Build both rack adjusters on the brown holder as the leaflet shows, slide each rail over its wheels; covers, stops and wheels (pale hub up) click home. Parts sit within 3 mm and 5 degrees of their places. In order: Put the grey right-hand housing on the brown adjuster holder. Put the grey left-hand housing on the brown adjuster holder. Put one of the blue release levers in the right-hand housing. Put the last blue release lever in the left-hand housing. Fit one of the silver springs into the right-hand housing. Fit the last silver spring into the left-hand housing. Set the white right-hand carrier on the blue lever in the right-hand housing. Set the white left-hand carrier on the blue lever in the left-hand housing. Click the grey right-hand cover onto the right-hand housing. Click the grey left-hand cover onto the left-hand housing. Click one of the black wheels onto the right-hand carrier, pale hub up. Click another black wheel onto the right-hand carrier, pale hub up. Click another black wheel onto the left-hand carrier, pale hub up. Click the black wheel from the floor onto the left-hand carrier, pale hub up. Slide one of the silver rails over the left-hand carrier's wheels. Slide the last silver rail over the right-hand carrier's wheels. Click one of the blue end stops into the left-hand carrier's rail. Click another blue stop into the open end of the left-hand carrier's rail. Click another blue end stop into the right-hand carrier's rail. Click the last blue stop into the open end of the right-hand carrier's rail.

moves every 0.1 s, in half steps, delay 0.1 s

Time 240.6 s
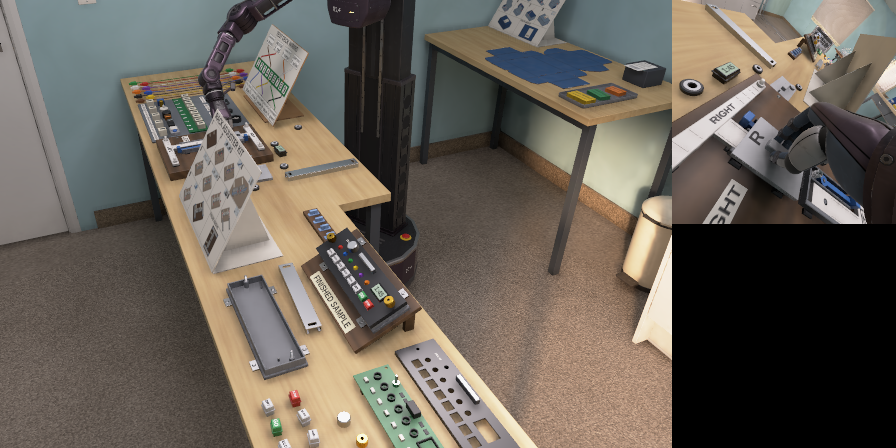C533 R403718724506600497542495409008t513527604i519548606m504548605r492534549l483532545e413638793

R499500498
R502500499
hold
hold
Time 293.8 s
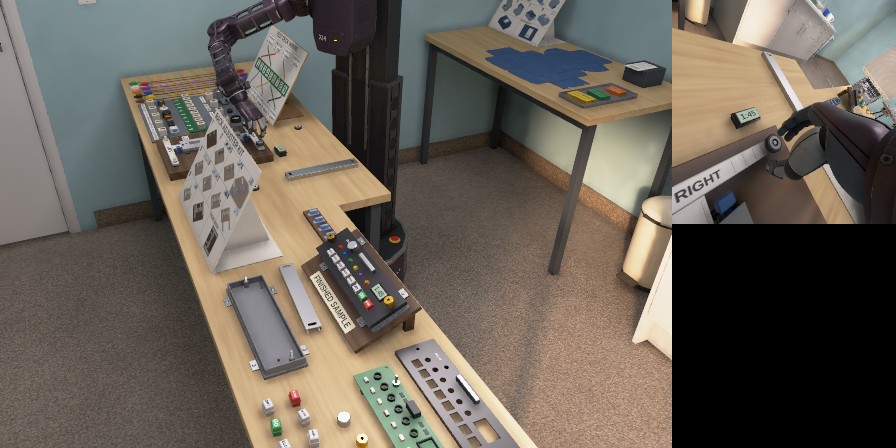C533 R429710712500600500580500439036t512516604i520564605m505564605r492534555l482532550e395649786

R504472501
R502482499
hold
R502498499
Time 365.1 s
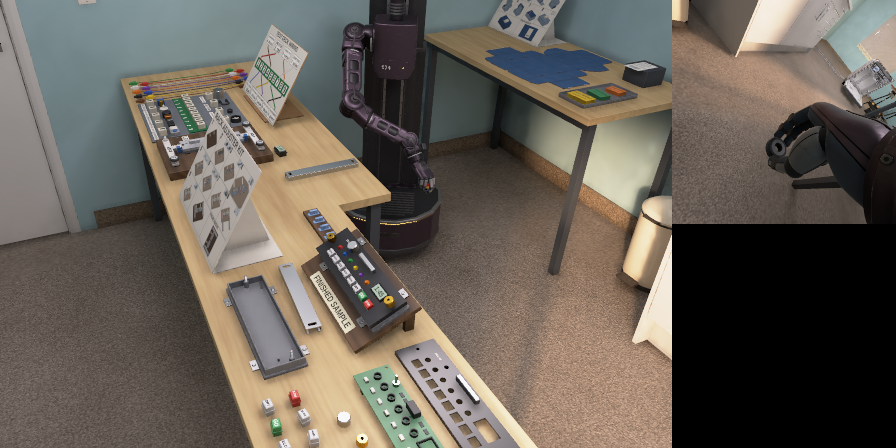C533 R585791758500600500562500421021t513521604i521556606m505554605r492534549l483532546e512716794

R500458500e502458501
R500456500e502456499
R501454502e500456500
R501454502e499456498
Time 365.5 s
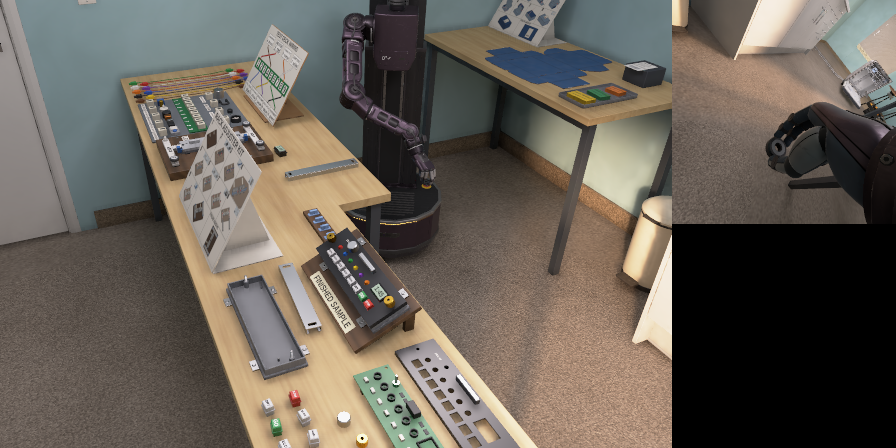C533 R585783758500600500562500421021t513521604i521556606m505554605r492534549l483532546e512709794

R501456502e500458500
R502458499e502458501
R500456500e502456499
R501456502e500456500
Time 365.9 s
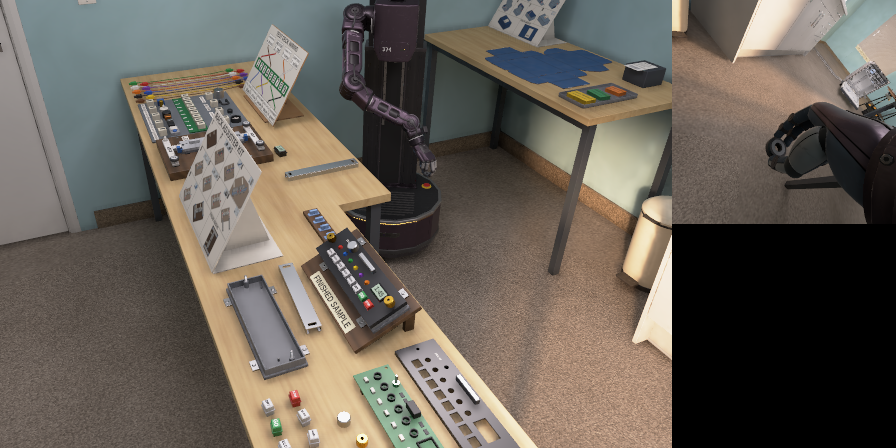C533 R585774758500600500562500421021t513521604i521556606m505554605r492534549l483532546e512700794

R501454502e500456500
R501454502e502456499
R500456500e502454499
R500454500e502454499
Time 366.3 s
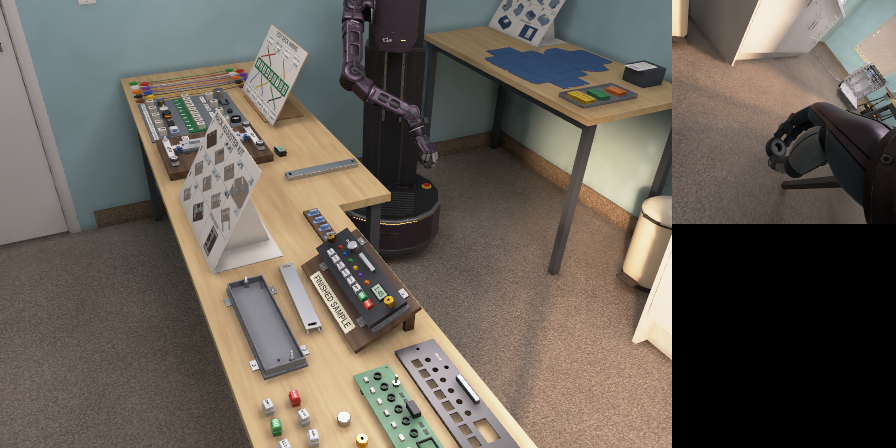C533 R585763758500600500562500421021t513521604i521556606m505554605r492534549l483532546e512688794

R502454499e502454499
R502454501e502456499
R501456502e500458500
R501454502e500456500
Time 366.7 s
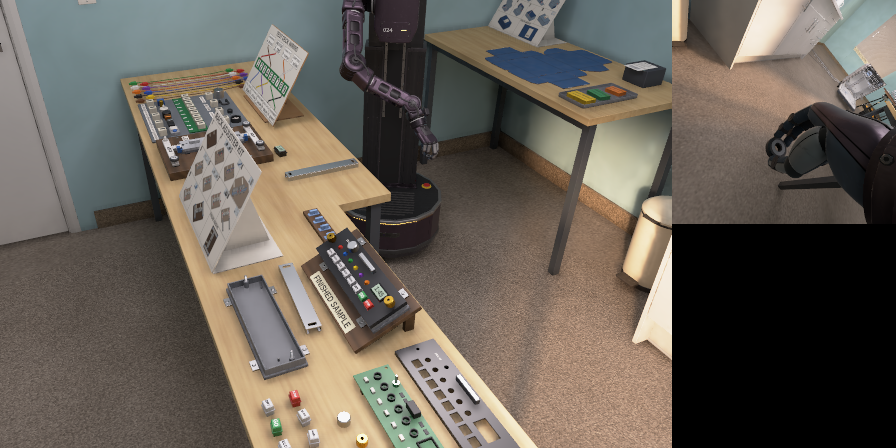C533 R585754758500600500562500422021t513521604i521556606m505554605r492534549l483532546e512679794

R500456500e500456500
R502460499e502458501
R501468502e505462503
R501476502e505470503
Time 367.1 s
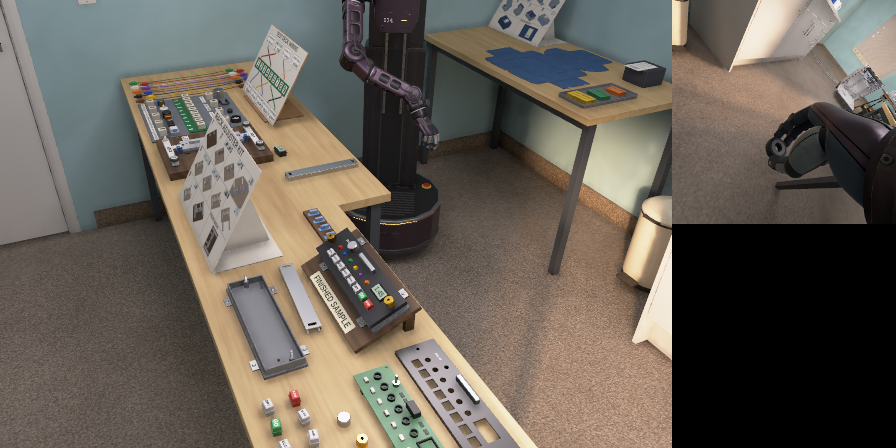C533 R585746758500600500562500421021t513521604i521556606m505554605r492534549l483532546e513672794

R501486502
R502494501
hold
hold
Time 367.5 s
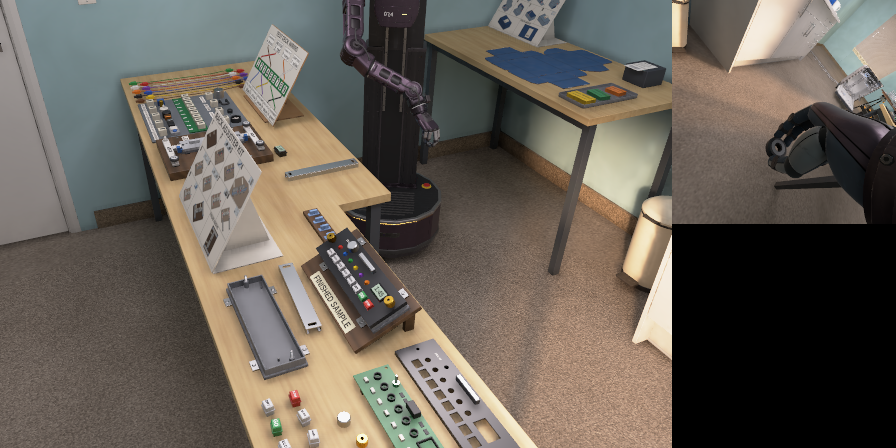C533 R585743758500600500562500421021t513521604i521556606m505554605r492534549l483532546e513668795

hold
R501476502
R501452502
R500426500
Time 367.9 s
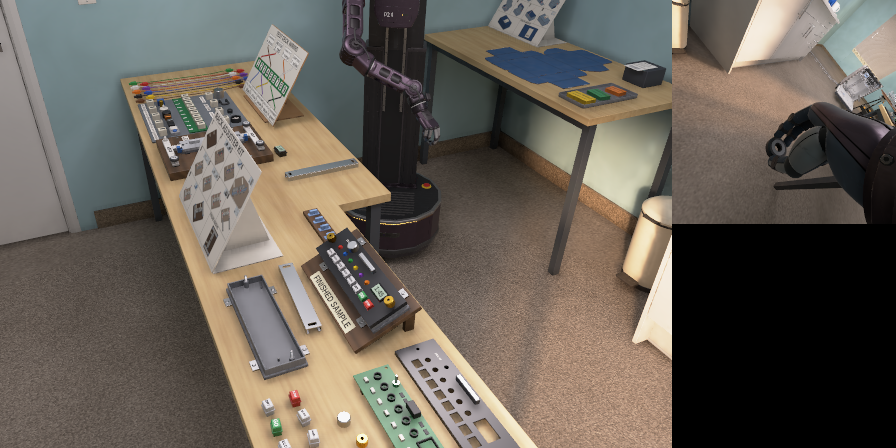C533 R585738758500600500562500421021t513521604i521556606m505554605r492534549l483532546e511666793

R502408499
R502390499e476438467
R502382501e478426465
R502378501
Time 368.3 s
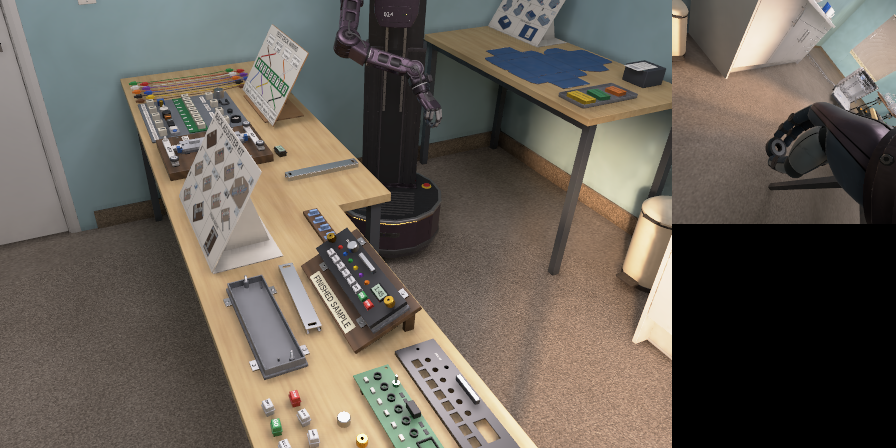C533 R585720758500600499562499421021t513521604i521556606m505554605r492534549l483532546e507658789

R501380502
R501384502
R502390501
R502406501e498436484
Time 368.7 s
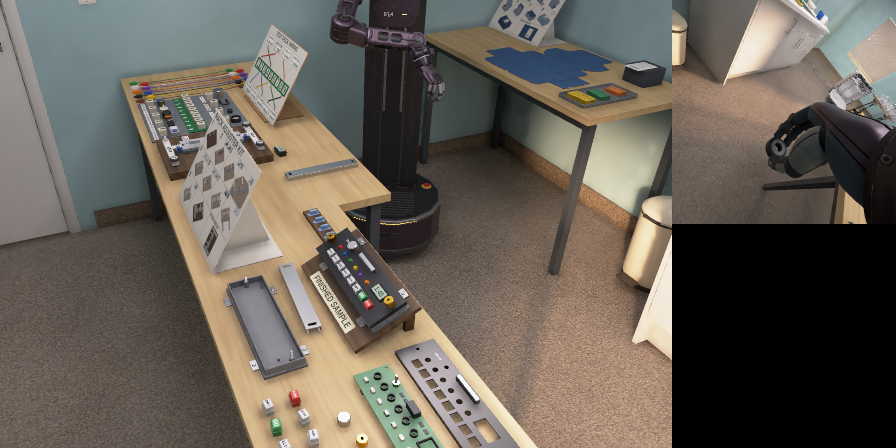C533 R585693758500600499562499421021t513521604i521556606m505554605r492534549l483532546e503641783

R502422501
R502440501
R502458501
R502478501
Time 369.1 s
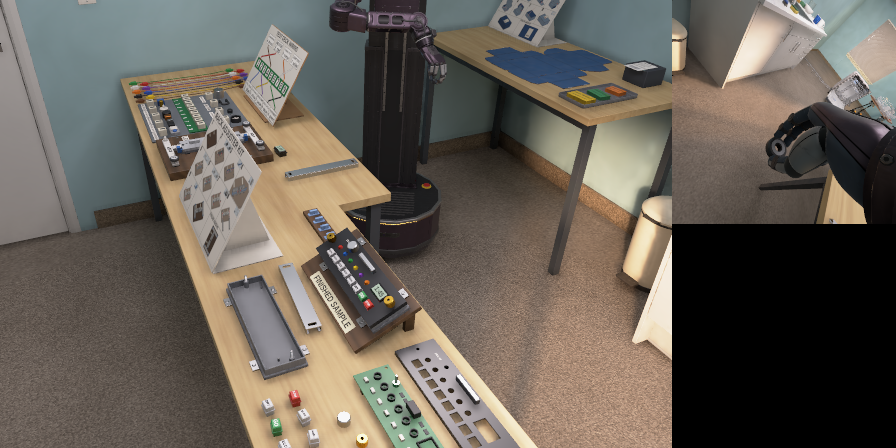C533 R585680758500600500562500421021t513521604i521556606m505554605r492534549l483532546e502632781

R502492501
hold
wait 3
R503498503
hold
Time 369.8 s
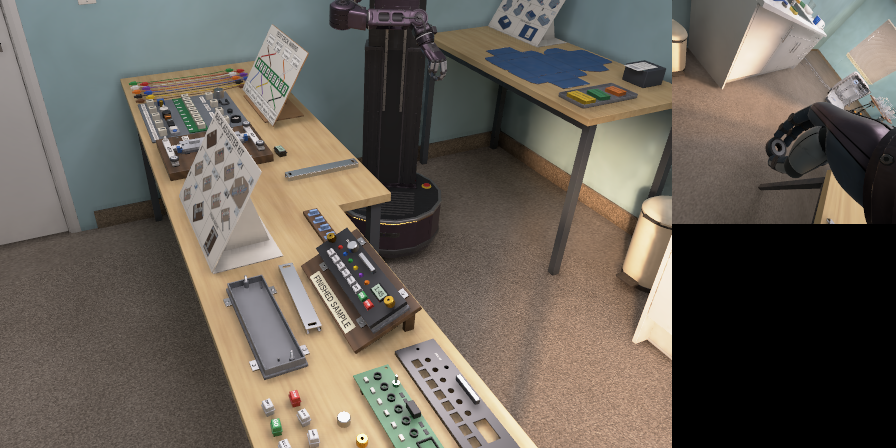C533 R585679758500600500562500421021t513521604i521556606m505554605r492534549l483532546e502632781

hold
hold
B502500499
B508499494
B517498487
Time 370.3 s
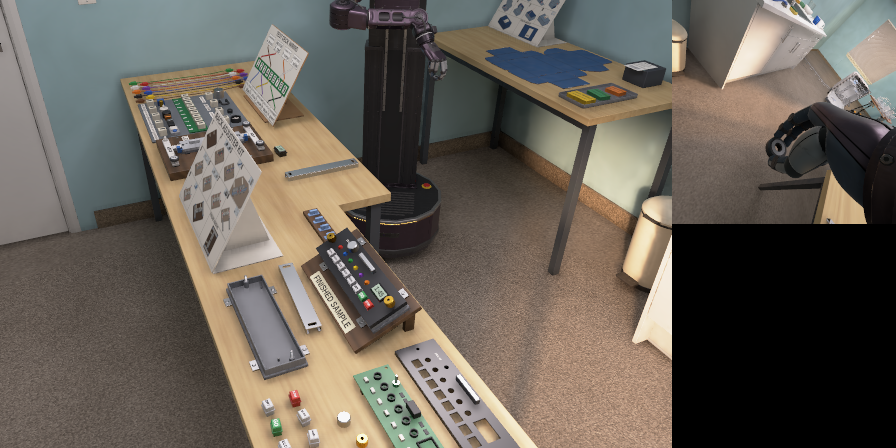C533 R585678758500600500562500421021t513521604i521556606m505554605r492534549l483532546e502632781

R499502496 B526497481
B535496475
B542494469
B549493464
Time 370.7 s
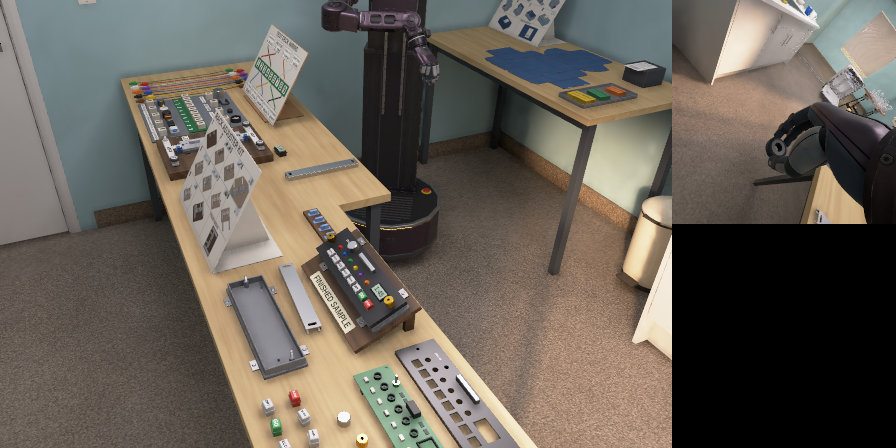C533 R573678742500600500555500417021t513521604i521556606m505554605r492534549l483532546e492632771

B554492460
B559491456
B563490453
B565490451
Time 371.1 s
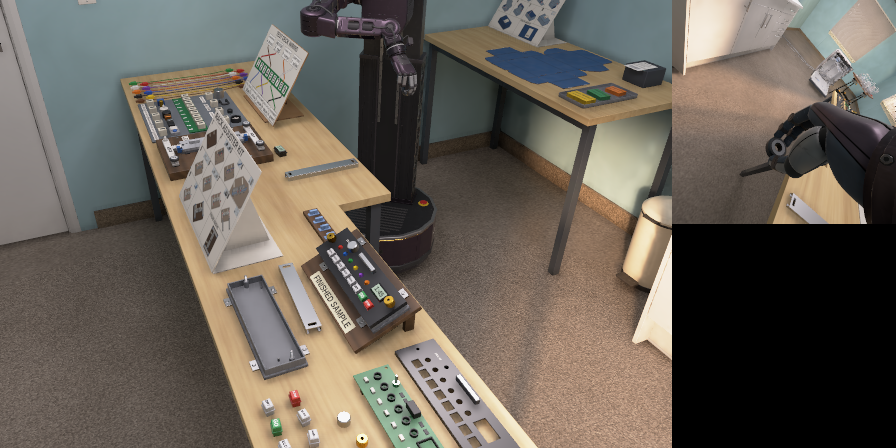C533 R549678717500600500544500410021t513521604i521556606m505554605r492534549l483532546e472632756

B565490452
B565491452
B564491453
B560491455
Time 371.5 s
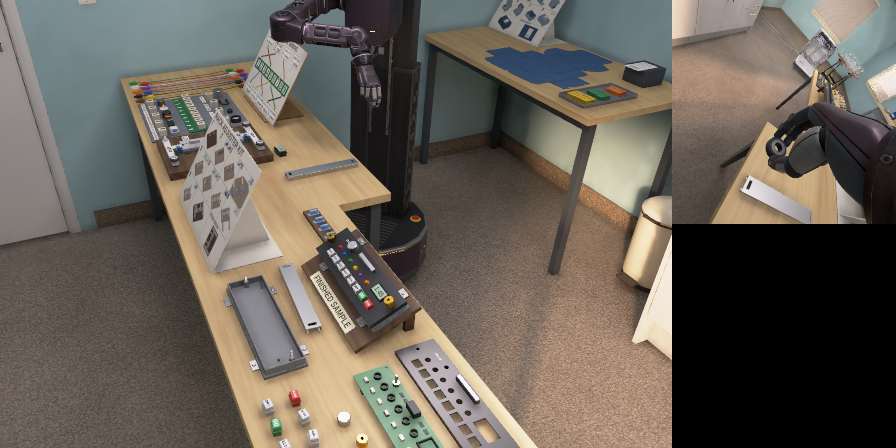C533 R522679695500600500532500405021t513521604i521556606m505554605r492534549l483532546e455632745

B557491458
B552492462
B545494467
B538495471
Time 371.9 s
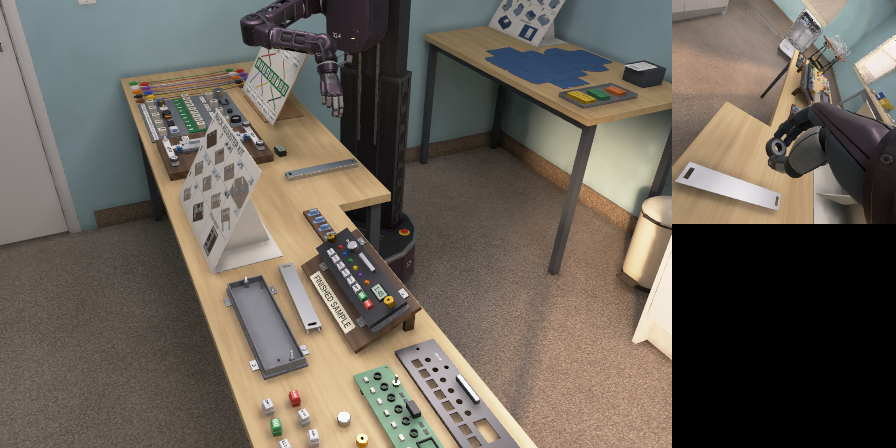C533 R491679676500600500520500402021t513521604i521556606m505554605r492534549l483532546e428632734

B531496477
B522497484
B513499490
hold
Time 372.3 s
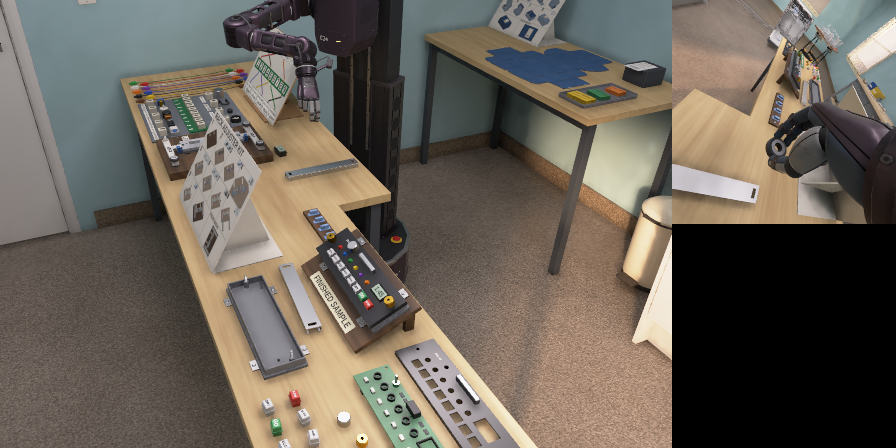C533 R479679670500600500514500401021t513521604i521556606m505554605r492534549l483532546e419632731

hold
hold
hold
hold
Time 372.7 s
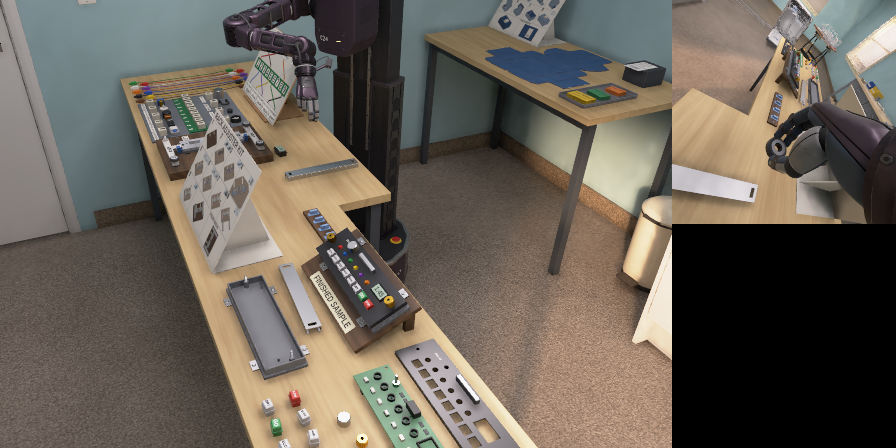C533 R479679670500600500514500401021t513521604i521556606m505554605r492534549l483532546e419632731

hold
hold
R482504509500506500500
R457508518500514500500
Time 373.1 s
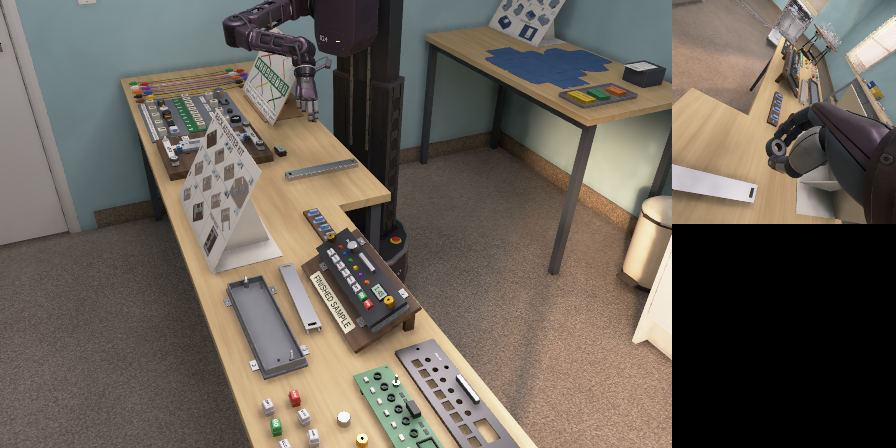C533 R478679671500600500513500401021t513521604i521556606m505554605r492534549l483532546e418632732

R429514528500520500500
R410518535500526500500
R395522540500530500500e441510572
R388524544500532500500e442506581
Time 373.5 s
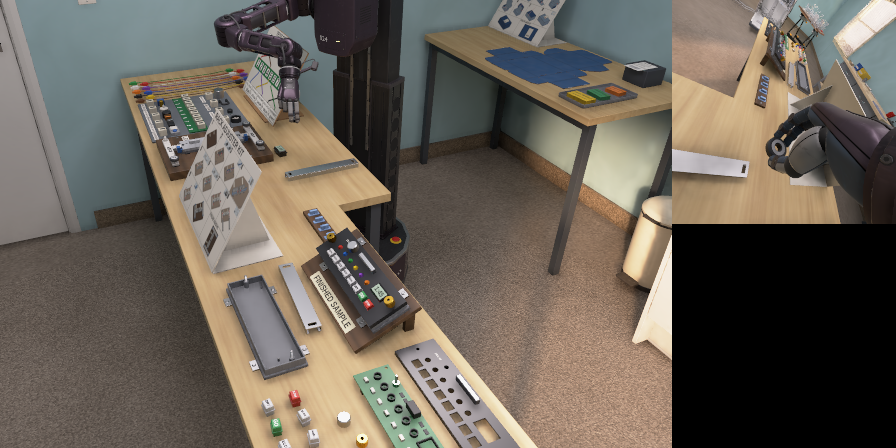C533 R463682676500600500498500400021t513521604i521556606m505554605r492534549l483532546e410634740

R388524544500532500500e448508583
R386524544500534500500e455510585
R388524544500534500500e463506583
R388524544500534500500e469504581
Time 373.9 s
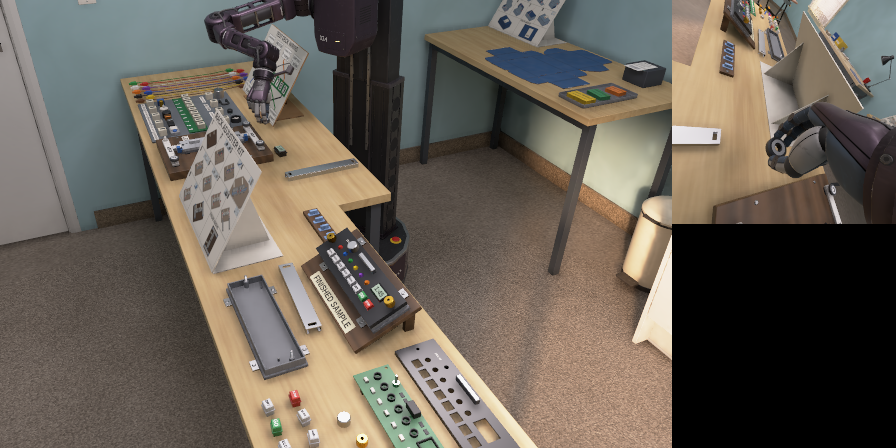C533 R438687685501600499474499403021t513521604i521556606m505554605r492534549l483532546e399636757

R388524544498534501500e475502580
R386524544498534501500e480498576
R384524545500534500500
R386524544501534502500
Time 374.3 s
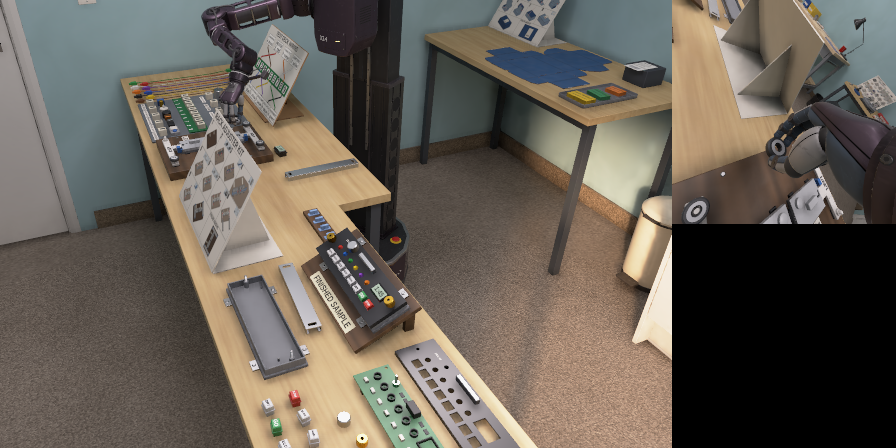C533 R411693696501600498449499414021t513521604i521556606m505554605r492534549l483532546e393636778

R385522542501534502500
R386522544498532501500
R386522544498532501500
R386524544499534502500e498496532
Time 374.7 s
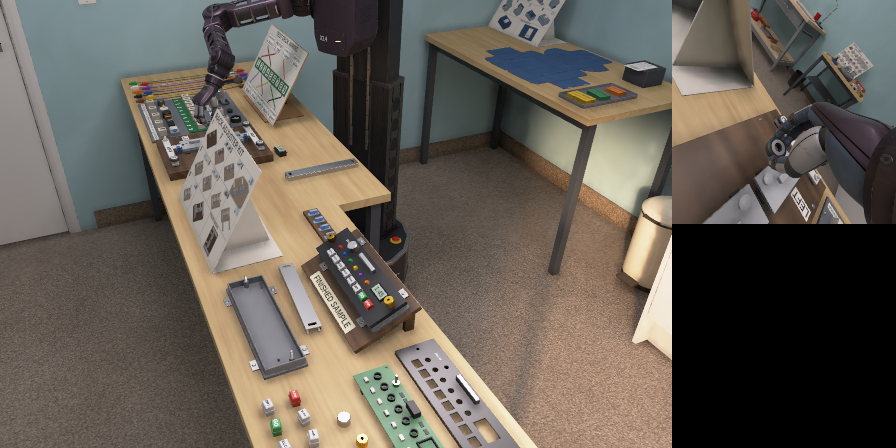C533 R389697704501600497432498427021t513521604i521556606m505554605r492534549l483532546e392637786

R387524542501534502500
R387522542500534500500
R391522541498532501500
R399522539499530502500
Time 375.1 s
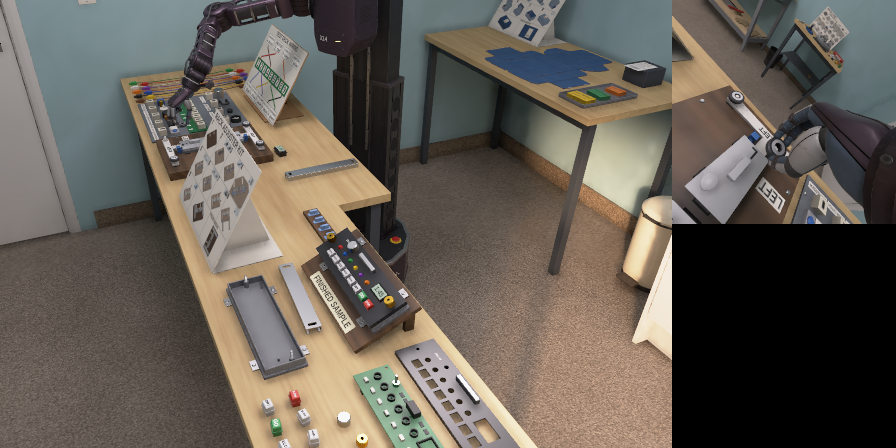C533 R365703713501600497416499446021t513521604i521556606m505554605r492534549l483532546e392637791

R416528534499526502500
R438532524499520502500
R466536514
R488534503501504502500
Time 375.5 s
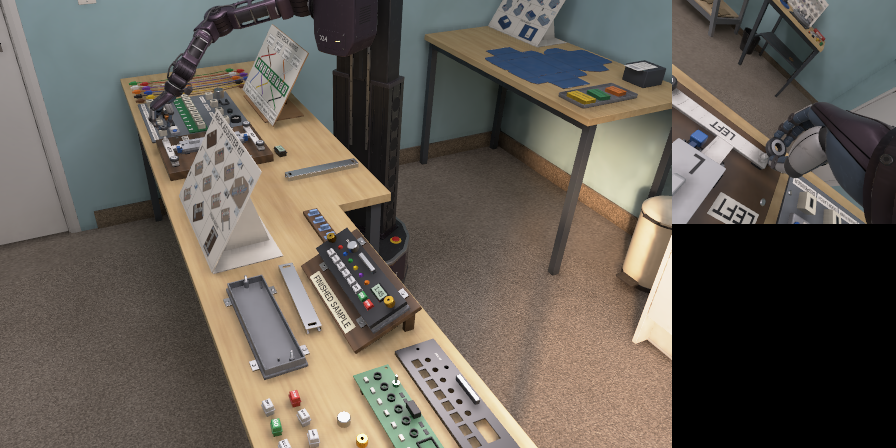C533 R348710720499600496408498461021t513521604i521556606m505554605r492534549l483532546e393641789

R502522499
hold
hold
hold
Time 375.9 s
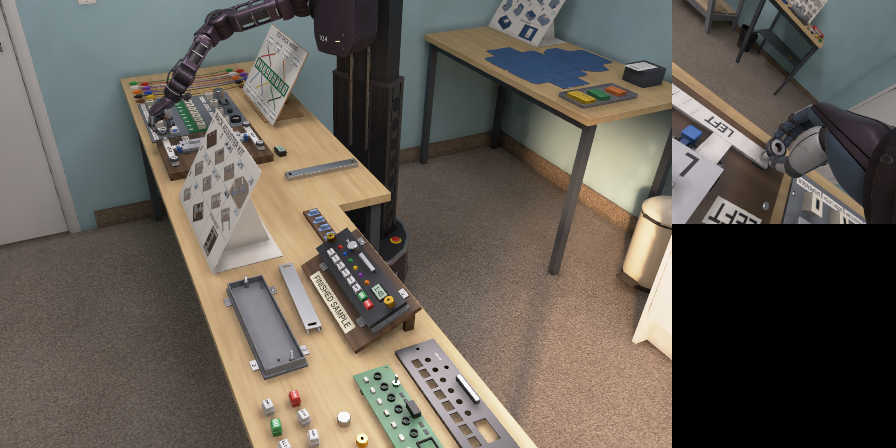C533 R347713720499600496408497461021t513521604i521556606m505554605r492534549l483532546e394642788

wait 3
R502500501e497492497
R505504503e500498500
R506504500498498501500e501502504
R507508502e501504504
